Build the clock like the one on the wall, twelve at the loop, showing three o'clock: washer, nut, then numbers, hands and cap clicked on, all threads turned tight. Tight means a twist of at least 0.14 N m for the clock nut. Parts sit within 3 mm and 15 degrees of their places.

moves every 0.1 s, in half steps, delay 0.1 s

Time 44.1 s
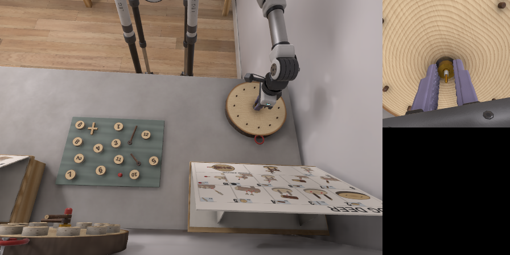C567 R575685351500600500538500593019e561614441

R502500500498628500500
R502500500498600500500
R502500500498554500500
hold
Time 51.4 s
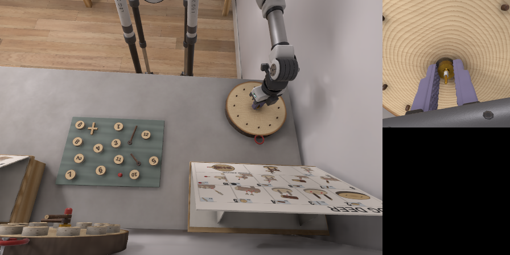C567 R575686352500600500593500538022e561614441

hold
hold
R498500500500474500500
R498498500500428500500
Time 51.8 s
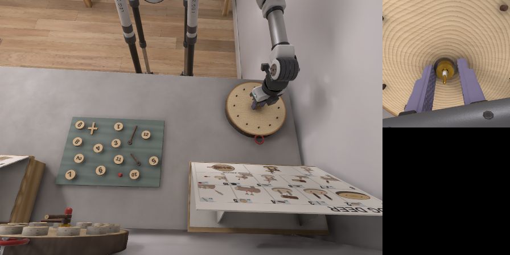C567 R576686352500600500592500539029e561613441

R500498500500390498500
R500500500502374498500e500502500
R500500500502372500500
R500500500500372500500
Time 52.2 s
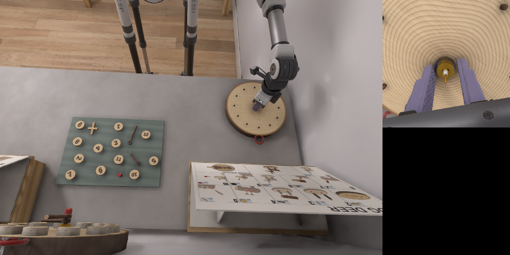C567 R575686352500600500542500591029e561613441

R500500500500374500500
R500500500502374500500
R500500500502374500500
R500500500502372500500
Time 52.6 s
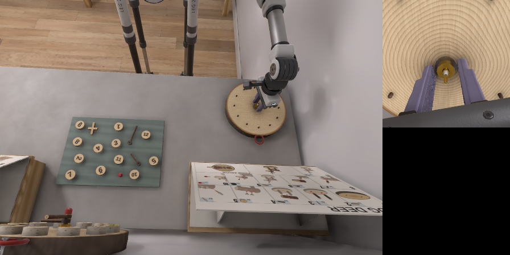C567 R575686351500600500458500591029e561612440

R500502500500372500500e500502502
R500500500500372500500
R500500500500374498500
R500500500502374498500
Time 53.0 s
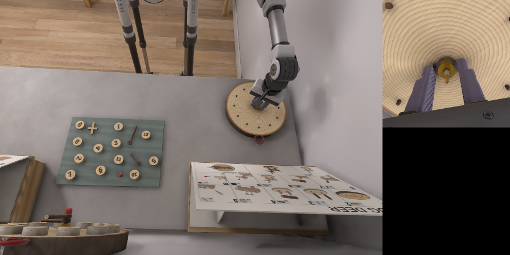C567 R575686351500600500403500526029e561611440

R500500500502372500500
R500500500500372500500e500498500
R500500500500372500500
R500500500502374500500
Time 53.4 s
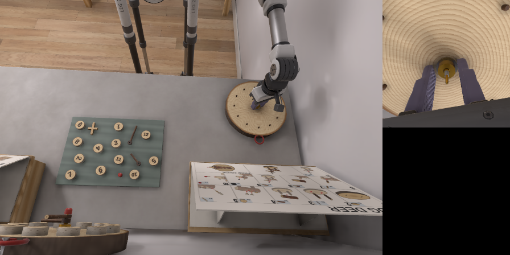C567 R575686351500600500418500443029e561610440

R500500500502374500500
R500500500502374500500e500496498
R500500500500372500500
R500500500502372498500
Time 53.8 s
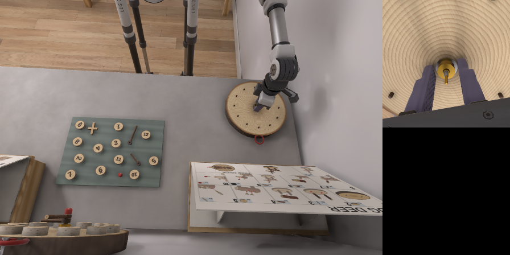C567 R575686351500600500491500400029e561609440

R500500500502372498500
R500500500502374500500
R500500500500398500481e500500500
R500500500500444500500
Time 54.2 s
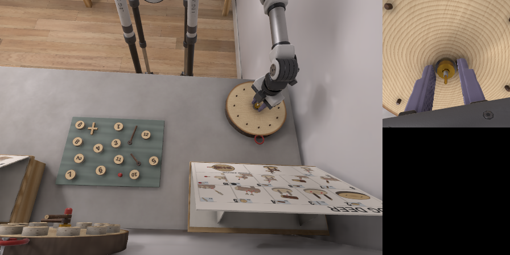C567 R575686351500600500570500428029e561607439

hold
hold
hold
hold
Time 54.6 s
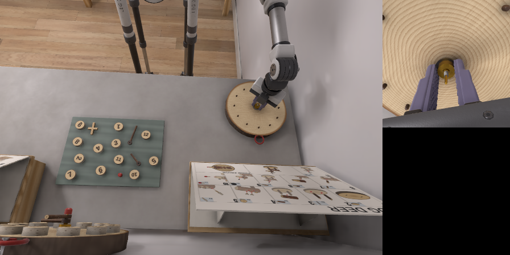C567 R575686351500600500580500439021e561608439

R500500500500526500500
R500502500500570500500
R500502500498606500500
R500504500498620500500
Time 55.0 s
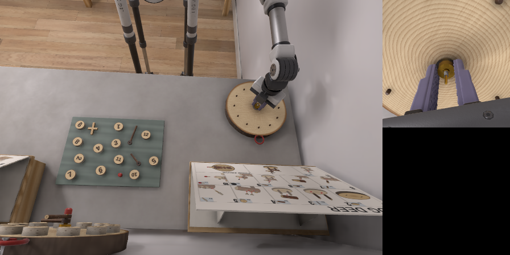C567 R575686351500600500558500419020e561608440

R500504500498622500500
R500504500500622500500
R500506500500622500500
R500506500498622502500
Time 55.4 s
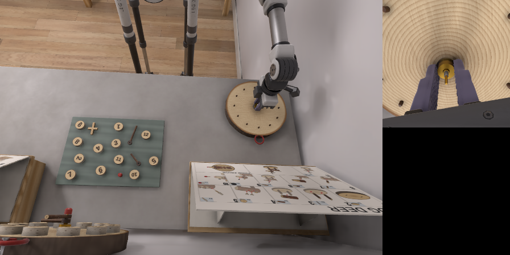C567 R575686351500600500479500402020e561609440

R500506500498622502500
R500506500498622502500
R500506500498622500500
R500506500498622500500
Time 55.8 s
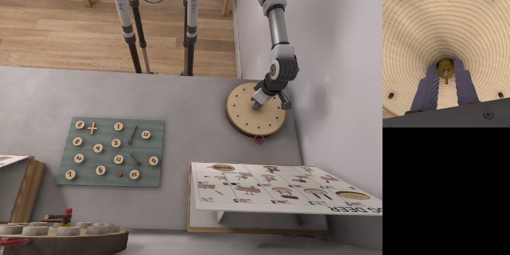C567 R575686351500600500413500450020e561610440

R500506500500622500500
R500506500500622500500
R500506500500622500500
R500506500498622502500
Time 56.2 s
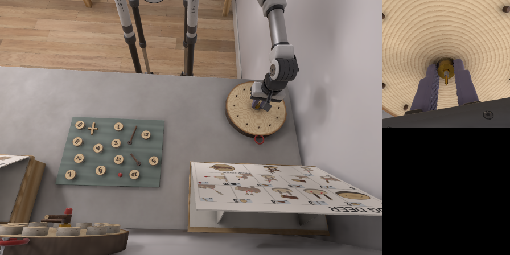C567 R575686351500600500405500531020e561611440

R500506500500624502500
R500504500500622500500
R502504500500622500500
R502504500498622500500e500512504
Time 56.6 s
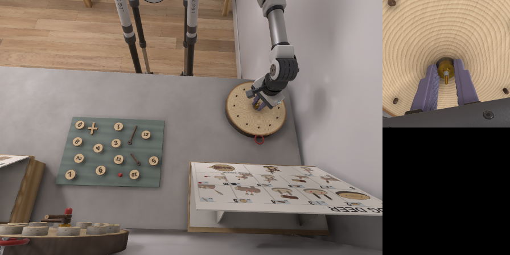C567 R575686351500600500459500591020e561612440

R502504500498622500500
R500504500498622500500
R500504500500622500500
R500504500498622500500
